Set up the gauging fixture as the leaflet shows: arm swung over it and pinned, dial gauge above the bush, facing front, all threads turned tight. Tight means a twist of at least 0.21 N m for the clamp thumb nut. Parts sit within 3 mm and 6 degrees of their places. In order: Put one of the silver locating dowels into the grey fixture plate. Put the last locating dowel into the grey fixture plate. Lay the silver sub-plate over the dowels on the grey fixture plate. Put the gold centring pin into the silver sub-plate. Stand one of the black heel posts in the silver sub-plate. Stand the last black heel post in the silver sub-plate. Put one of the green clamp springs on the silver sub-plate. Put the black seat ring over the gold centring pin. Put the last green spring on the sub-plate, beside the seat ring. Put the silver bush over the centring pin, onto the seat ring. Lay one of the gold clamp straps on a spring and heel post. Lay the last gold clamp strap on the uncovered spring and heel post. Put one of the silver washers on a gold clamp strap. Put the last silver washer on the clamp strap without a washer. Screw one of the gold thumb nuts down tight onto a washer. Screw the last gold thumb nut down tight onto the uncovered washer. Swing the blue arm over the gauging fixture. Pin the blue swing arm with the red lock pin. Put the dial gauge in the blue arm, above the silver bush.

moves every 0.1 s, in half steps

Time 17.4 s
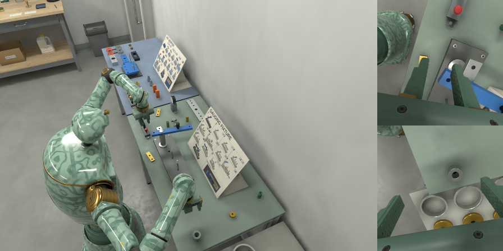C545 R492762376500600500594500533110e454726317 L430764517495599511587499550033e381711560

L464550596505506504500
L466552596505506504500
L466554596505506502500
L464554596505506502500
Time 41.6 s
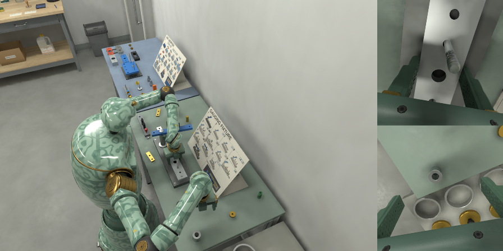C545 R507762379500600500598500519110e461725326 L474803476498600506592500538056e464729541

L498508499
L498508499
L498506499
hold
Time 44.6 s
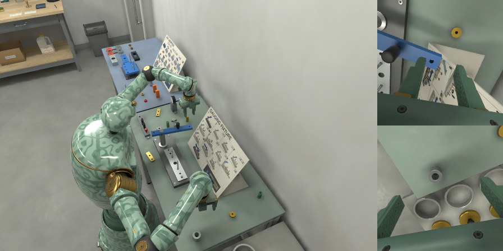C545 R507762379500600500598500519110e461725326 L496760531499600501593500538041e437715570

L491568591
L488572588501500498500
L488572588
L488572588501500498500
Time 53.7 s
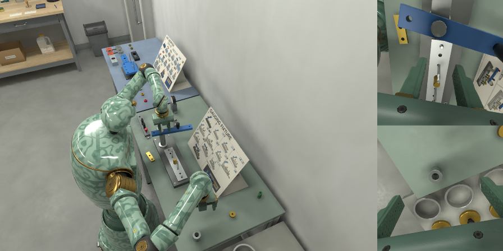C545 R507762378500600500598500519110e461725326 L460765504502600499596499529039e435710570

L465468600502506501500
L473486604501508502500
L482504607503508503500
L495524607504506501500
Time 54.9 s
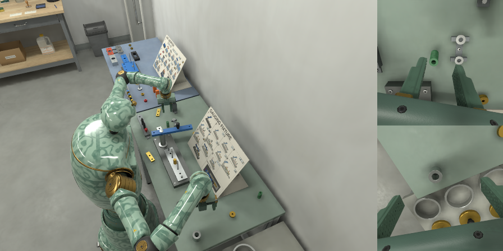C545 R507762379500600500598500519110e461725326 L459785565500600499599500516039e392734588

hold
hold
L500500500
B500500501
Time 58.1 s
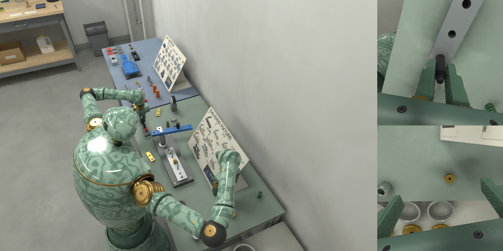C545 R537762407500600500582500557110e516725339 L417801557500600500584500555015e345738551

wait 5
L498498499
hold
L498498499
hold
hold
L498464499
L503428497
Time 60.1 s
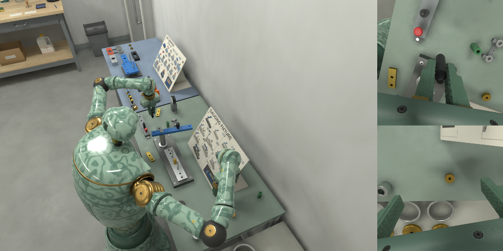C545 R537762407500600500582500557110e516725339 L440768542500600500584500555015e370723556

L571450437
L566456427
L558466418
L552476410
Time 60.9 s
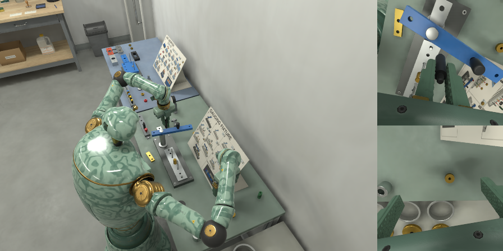C545 R537762407500600500582500557110e516725339 L463757506500600501584500555015e404707547

L524546416497500500500
L518570432
L512590458
L505600478
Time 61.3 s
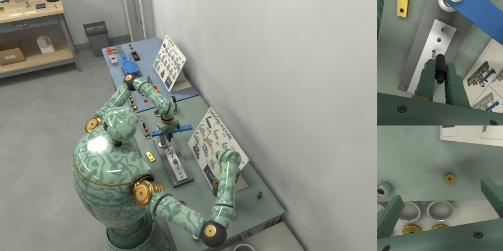C545 R537762407500600500582500557110e516725339 L468771492499600500584500555015e417712543

L502606491
L498600499
L497564500
hold
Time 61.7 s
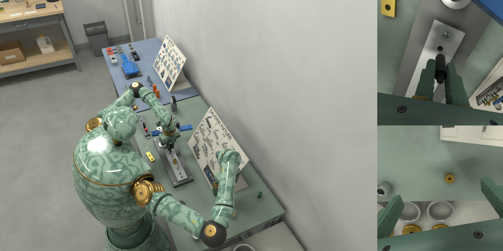C545 R537762407500600500582500557110e516725339 L468790490500600499584500555015e421725544

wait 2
L499500502
hold
L499500502
L499500502
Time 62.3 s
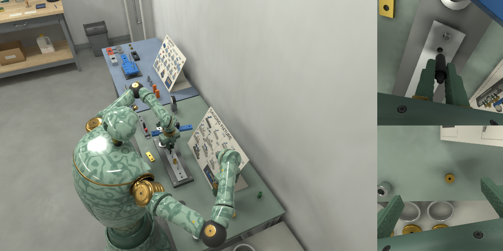C545 R537762407500600500582500557110e516725339 L468791491500600499584500555015e421725544

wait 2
L500500500
hold
L497500500
L496504502
L493508502
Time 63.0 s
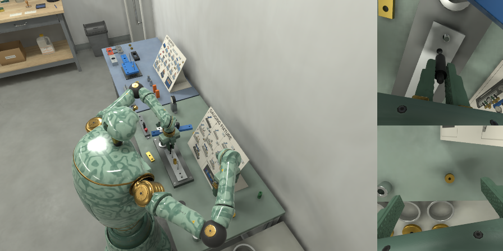C545 R537762407500600500582500557110e516725339 L468791491500600500584500555015e421726545

L493508502498500499500
L494508501
L497506500
L497506500
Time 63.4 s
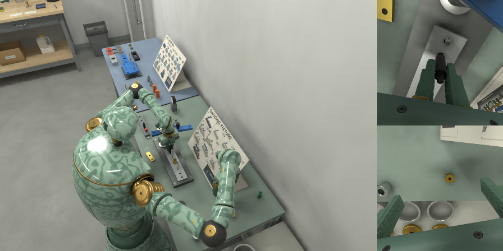C545 R537762407500600500582500557110e516725339 L467793491501600499584500555015e420728545

L500506500
L500506500
L498508499
L498510499501500498500
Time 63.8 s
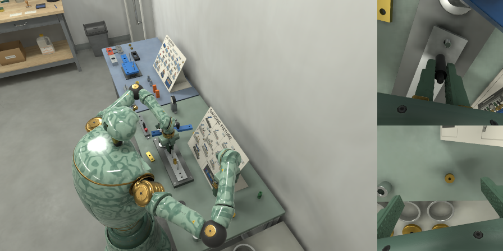C545 R537762407500600500582500557110e516725339 L467795491500600499584500555015e420729545

L500508500
L500504500
L498502499500500500510
L498500499500500500509
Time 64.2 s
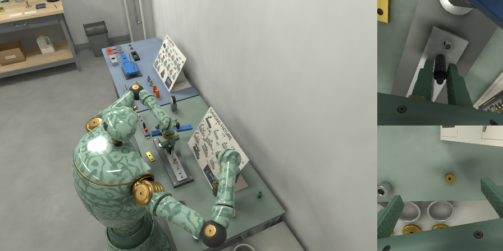C545 R537762407500600500582500557110e516725339 L467797491501600499584500555025e420730545

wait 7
L498498499
hold
hold
L500494500
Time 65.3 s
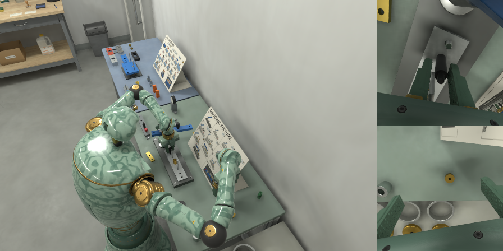C545 R537762407500600500582500557110e516725339 L467796491501600499584500555024e420729545

L500470500
L497442500
L483424504500502500500
L465416510500506500500
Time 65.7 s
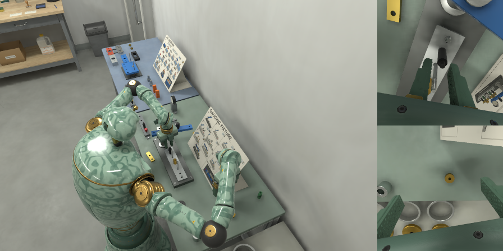C545 R537762407500600500582500557110e516725339 L464784492501600499584499554024e418722546

L446416518500506500500
L431418523502504501514
L421424533500506503500
L417438543500506503500
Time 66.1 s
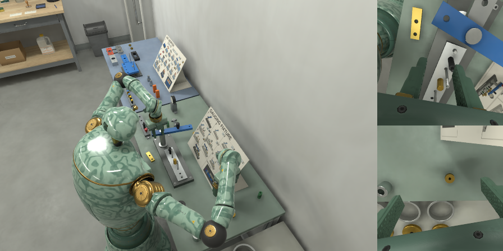C545 R537762406500600500582500557110e516725339 L450767498501600499587499550038e402711549

L419462563500506503500
L426488579502508501500
L437514591502508501500
L446534596500506503500
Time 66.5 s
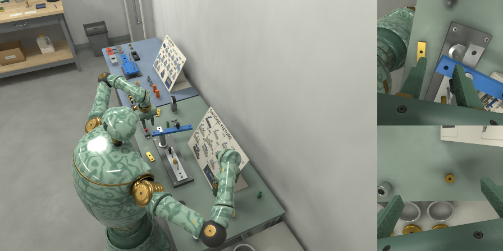C545 R537762407500600500582500557110e516725339 L435766514501600499589499545038e378714555

L453546596500506503500
L458550598502506501500
L458552598
L457554595502504501500
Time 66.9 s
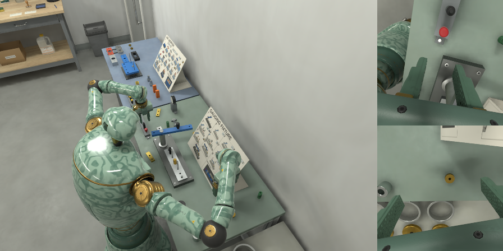C545 R537762407500600500582500557110e516725339 L426776534501600498591500542038e359727555

L461560590504506501500
L466564578504508501500
L477544549
hold
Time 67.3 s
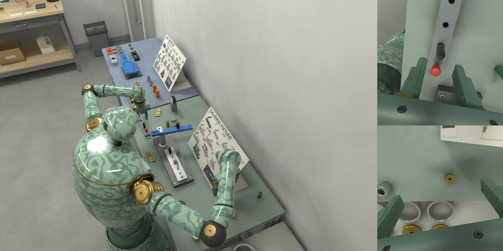C545 R537762407500600500582500557110e516725339 L421786547500600499592500538038e349734552

hold
hold
L500526500
L499548502
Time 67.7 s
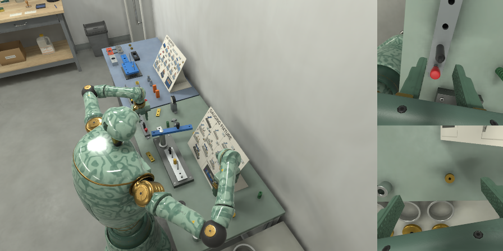C545 R537762407500600500582500557110e516725339 L421790547500600500592500538038e349735552

L497552500
L498544499
L498536499
L500530500
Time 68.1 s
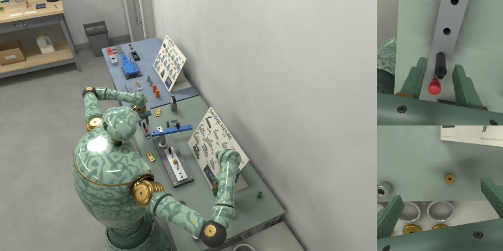C545 R537762407500600500582500557110e516725339 L420799548500600500592500538038e349737552

L500516500
hold
hold
L498500499500500500462
hold
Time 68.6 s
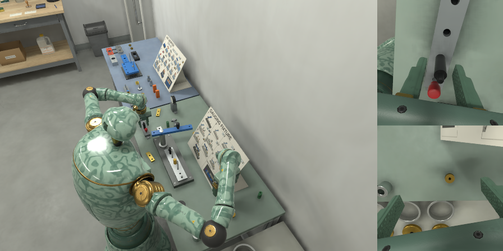C545 R537762407500600500582500557110e516725339 L421801548500600500592500538038e349738552

hold
hold
hold
hold
L500460500
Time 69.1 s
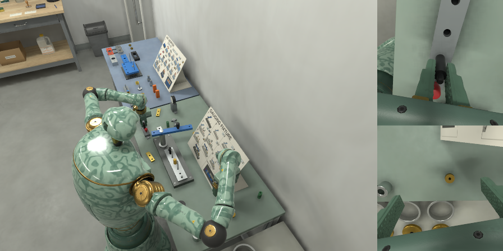C545 R537762407500600500582500557110e516725339 L420801548500600500592500538015e349738552

L503422497
L518406481
L539406465
L557412454
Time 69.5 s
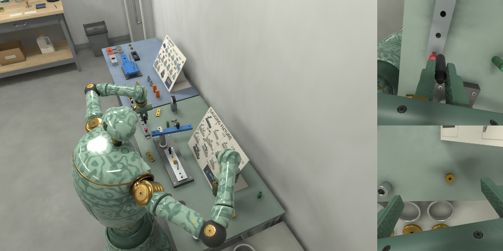C545 R537762407500600500582500557110e516725339 L426781543500600500592500538015e353733554

L563420446
L567424441e586442512
L566426440
L567428441
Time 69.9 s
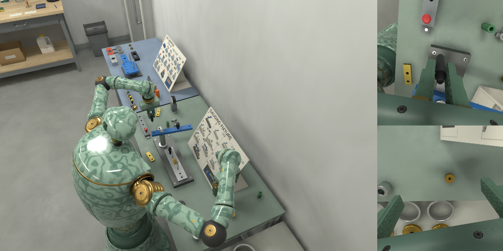C545 R537762407500600500582500557110e516725339 L440765531500600501592500538015e371722556

L568428440
L568428440498500499500
L567430439
L565438432
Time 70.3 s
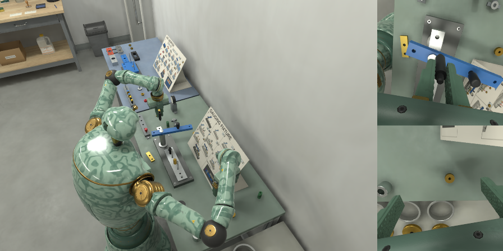C545 R537762407500600500582500557110e516725339 L455750518500600500592500539015e390708552

L564450423
L562470414
L555490406
L547514401
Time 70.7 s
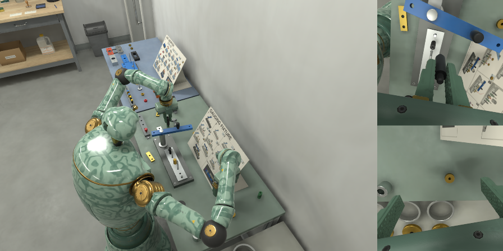C545 R537762407500600500582500557110e516725339 L468745499500600501592500539015e408699542

L539530400498500499500
L534540400
L531544401
L529546399
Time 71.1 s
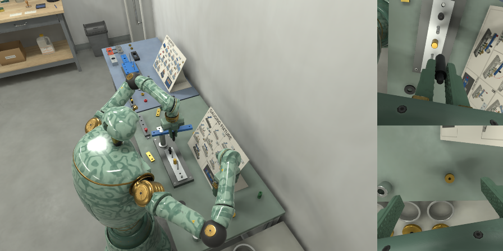C545 R537762407500600500582500557110e516725339 L475754478500600501592500539015e424699531

L530550402
L527562408
L524572421
L519588437
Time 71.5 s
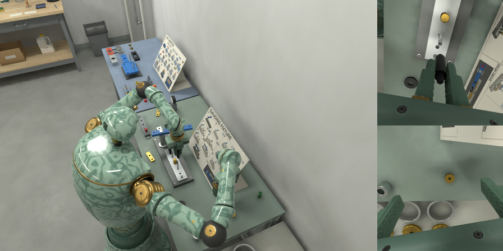C545 R537762407500600500582500557110e516725339 L481768460500600501592500539015e438705518

L513600456
L506608477
L501604490
L498566496
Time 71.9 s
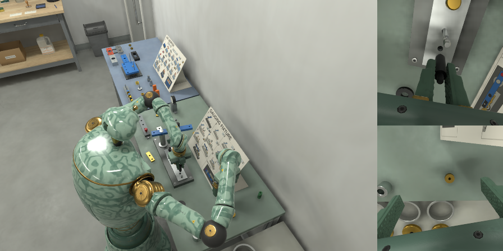C545 R537762407500600500582500557110e516725339 L483790455500600500592500539015e446718514

L497524500
hold
L499500502
hold
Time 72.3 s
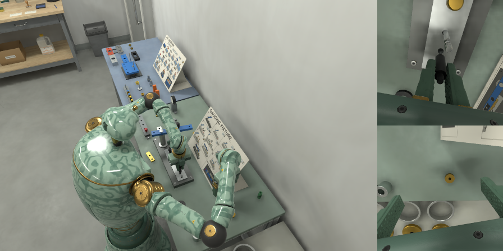C545 R537762407500600500582500557110e516725339 L483791455500600500592500539015e446720515

hold
L500500500
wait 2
L499498502
hold
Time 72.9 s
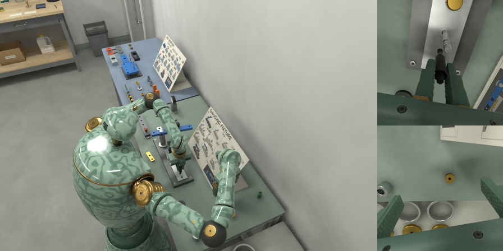C545 R537762407500600500582500557110e516725339 L483791455500600500592500539015e446720515

L500498500
L500502500
L497506503
L495508503
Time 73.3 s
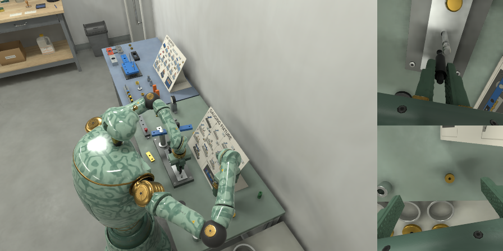C545 R537762407500600500582500557110e516725339 L483792456500600500592500539015e446721515

L495508503
L496508502
L499508502
L499506502501500498500
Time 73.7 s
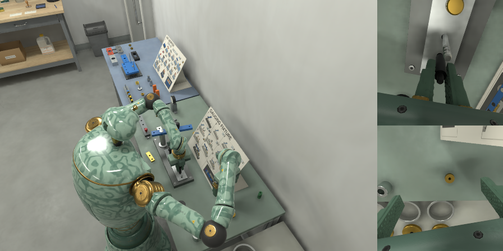C545 R537762407500600500582500557110e516725339 L482793456500600500592500539015e446722516

L498506499
L498506499
L500508500
L500510500
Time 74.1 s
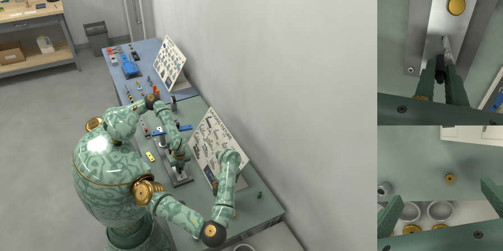C545 R537762407500600500582500557110e516725339 L482796456501600501592499539015e446723516

L500508500
hold
L498500499500500500510
L498500499500500500509
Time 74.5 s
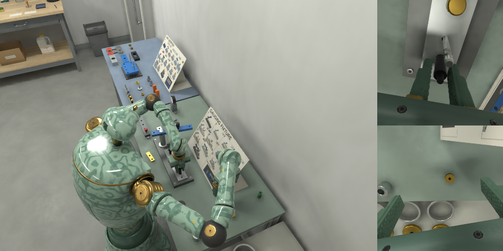C545 R537762407500600500582500557110e516725339 L482796456501600501592499538025e446724516

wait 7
L497498500
hold
hold
R545504512500504500460 L500472500
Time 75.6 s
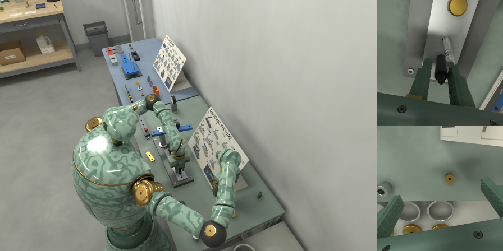C545 R538762407500600500582500557109e516725339 L482796456501600501592499539024e446724516

R589510525500508500460 L500442500
R608514530500508500460 L499420504
R609514529500508500471 L491414514
R609514529500508500500 L471424541
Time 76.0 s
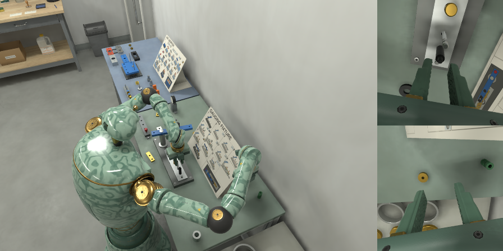C545 R561765413499600500586501552041e522721350 L481779458501600500592499539024e443713517

R608518530500510497500 L452446570
R604530532500510497500 L442466587
R596546528500510497500 L439476592
R578570519501510498500 L437482594
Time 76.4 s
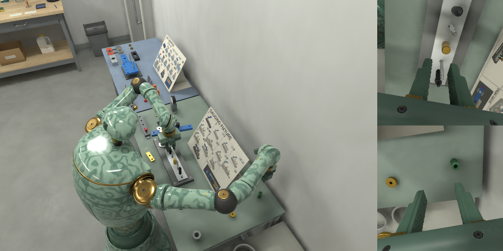C545 R582773419499600499589501545041e529721368 L469772476502600500592498539024e429708532

R557590513501510498500 L437484594
R532604508500510497500 L436484595
R512602505501510496500 L436484595
R503566500 L436486595
